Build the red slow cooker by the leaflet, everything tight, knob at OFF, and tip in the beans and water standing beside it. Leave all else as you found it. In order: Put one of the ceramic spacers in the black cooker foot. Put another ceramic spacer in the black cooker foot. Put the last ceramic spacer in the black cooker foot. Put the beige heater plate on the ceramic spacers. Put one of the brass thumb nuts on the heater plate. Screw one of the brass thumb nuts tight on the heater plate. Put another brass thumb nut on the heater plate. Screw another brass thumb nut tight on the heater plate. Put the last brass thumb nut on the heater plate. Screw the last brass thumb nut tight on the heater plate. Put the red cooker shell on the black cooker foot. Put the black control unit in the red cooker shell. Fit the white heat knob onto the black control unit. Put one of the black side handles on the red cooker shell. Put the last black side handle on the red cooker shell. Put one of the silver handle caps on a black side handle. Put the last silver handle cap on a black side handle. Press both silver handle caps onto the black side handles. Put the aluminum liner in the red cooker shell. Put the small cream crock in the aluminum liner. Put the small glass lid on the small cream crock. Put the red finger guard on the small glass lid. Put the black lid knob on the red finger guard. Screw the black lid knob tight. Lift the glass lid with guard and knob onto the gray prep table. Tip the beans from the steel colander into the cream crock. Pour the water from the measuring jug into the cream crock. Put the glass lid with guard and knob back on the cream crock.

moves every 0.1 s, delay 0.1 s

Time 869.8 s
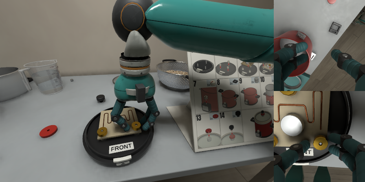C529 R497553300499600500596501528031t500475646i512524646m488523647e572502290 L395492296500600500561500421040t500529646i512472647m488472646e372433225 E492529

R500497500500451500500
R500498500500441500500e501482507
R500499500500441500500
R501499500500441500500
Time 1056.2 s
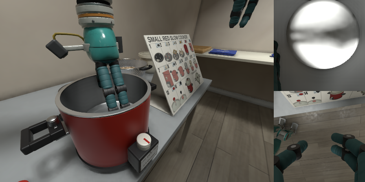C529 R564492333500600500574500567040t500471646i512528647m488528647e617450282 L482535304503600497451504587126t500587636i512422646m488422646e419458268 E483529

Lt500496505i500501499m500501499
Lt500490507
Lt500492505i500507503m500507503
Lt500480508i500517506m500517506
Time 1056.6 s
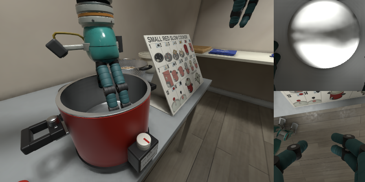C529 R564492333500600500574500567040t500471646i512528647m488528647e617450282 L482535304503600497451504587126t500584640i512424645m488424645e419458268 E483529

Lt500495503i500499500m500499500
hold
Lm500491497
hold
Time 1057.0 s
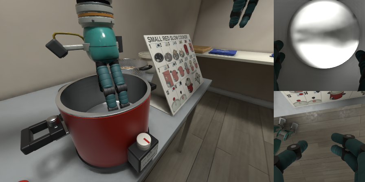C529 R564492333500600500574500567040t500471646i512528647m488528647e617450282 L482535304503600497451504587126t500574646i512428648m488428647e419458268 E483529

hold
L500492500
L500482500
L500471500
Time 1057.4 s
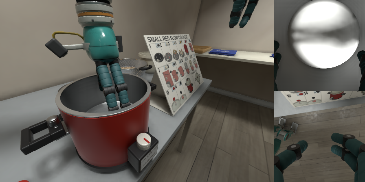C529 R564492333500600500574500567040t500471646i512528647m488528647e617450282 L482533304503600497451504587126t500576645i512425646m488425646e419457268 E483529

L499464499
L500456500
L500454500
L500453500
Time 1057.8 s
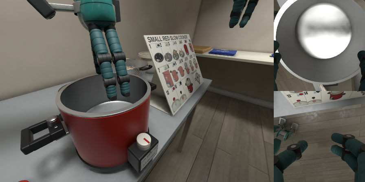C529 R564492333500600500574500567040t500471646i512528647m488528647e617450282 L482516304503600497451504587126t500576645i512424646m488424646e418446265 E483529

L500453500
L500456500
L500462500t500495500i500506500m500506500e505479494
L500472500t500487500i500514500m500514500e504483495
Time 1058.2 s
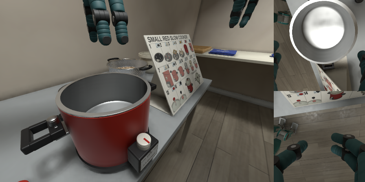C529 R564492333500600500574500567040t500471646i512528647m488528647e617450282 L482497304503600497451504587126t500576645i512425646m488425646e419437263 E483529

L500481500t500487500i500513500
L500492500t500489500i500512500m500511500
Lt500493500i500512500m500512500
Lt500495500i500512500m500512500
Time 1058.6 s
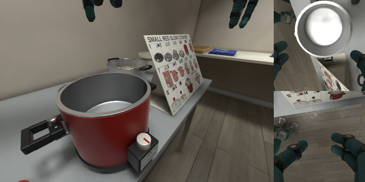C529 R564492333500600500574500567040t500471646i512528647m488528647e617450282 L482490304503600497451504587106t500562645i512439646m488439647e420434262 E483529

Lt500495500i500512500m500512500
Lt500494500i500512500m500512500
Lt500492500i500512500m500512500
Lt500491500i500512500m500512500
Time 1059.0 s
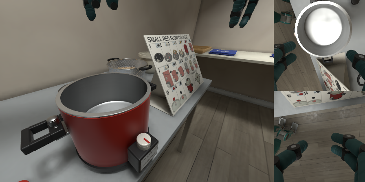C529 R564492333500600500574500567040t500471646i512528647m488528647e617450282 L482490304503600497451504587085t500555646i512454646m488453647e420434262 E483529

Lt500491500i500505500m500505500
Lt500491500i500505500m500505500 B501499500
Lt500491500i500504500m500504500 B503496500
Lt500490500 B505493500
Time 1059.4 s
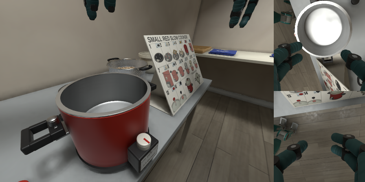C529 R564492333500600500574500567040t500471646i512528647m488528647e617450283 L482490304503600497451504587062t500543646i512464647m488464647e420434263 E483529

Lt500494499i500506499m500506499 B507489500
L501500501t500498500i500501500m500501500 B509486500
Lt500494499i500504499m500504499 B512484500
Lt500498500i500498500m500499500 B514481500
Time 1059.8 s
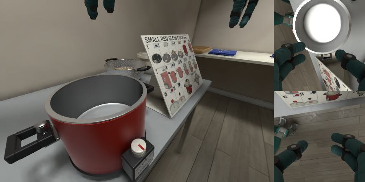C529 R564492333500600500574499567040t500471646i512528647m488528647e617450282 L482490304503600497451504587051t500536645i512469646m488468646e420434262 E483529

B516478500
Li500498501 B517475500
B519473500
B520471500
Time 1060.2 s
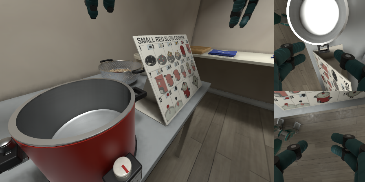C529 R564492333500600500574499567040t500471646i512528647m488528647e617450282 L482490304503600497451504587049t500534645i512467646m488468646e420434262 E483529

B522470500
B524467499
B525465499
B525464500
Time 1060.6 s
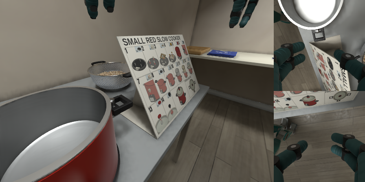C529 R564492333500600500574499567040t500471646i512528647m488528647e617450282 L482490304503600497451504587049t500534645i512467647m488468646e420434262 E483529

B526463500
B527461500
B528460500
B529460500
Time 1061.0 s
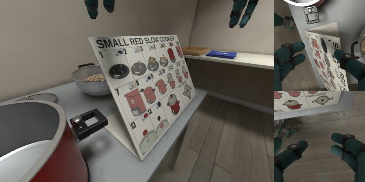C529 R564492333500600500574499567040t500471646i512528647m488528647e617450282 L482490304503600497451504587049t500534645i512467647m488468646e420434262 E483529

B529460500
B529460500
B528460500
B528460500
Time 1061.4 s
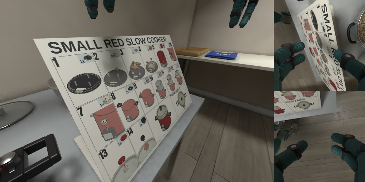C529 R564492333500600500574500567040t500471646i512528647m488528647e617450282 L482490304503600497451504587049t500534645i512467647m488468646e420434262 E483529

B527461500
L500500500 B527462499
B526464499
B525465500
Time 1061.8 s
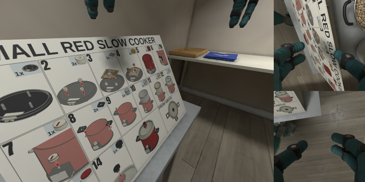C529 R564492333500600500574500567040t500471646i512528647m488528647e618450284 L482490304503600497451504587049t500534645i512467647m488468646e421434264 E483529

B524466500
B523468500
B521470500
B520472500
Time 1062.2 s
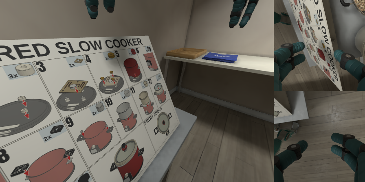C529 R564492333500600500574500567040t500471646i512528647m488528647e617450282 L482490304503600497451504587049t500534645i512467647m488468646e420434262 E483529

B518475500
B516478500
B514480500
B512483500
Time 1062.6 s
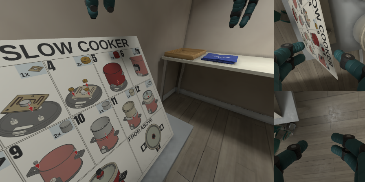C529 R564492333500600500574500567040t500471646i512528647m488528647e617450282 L482490304503600497451504587049t500534645i512467647m488468646e420434262 E483529

B510485500
B508488500
B506492500
B504495500
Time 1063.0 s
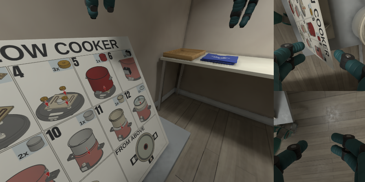C529 R564492333500600500574500567040t500471646i512528647m488528647e617450282 L482490304503600497451504587049t500534645i512467647m488468646e420434262 E483529

hold
hold
hold
R490502501501493500500t500495500i500505500m500505500 L499490499
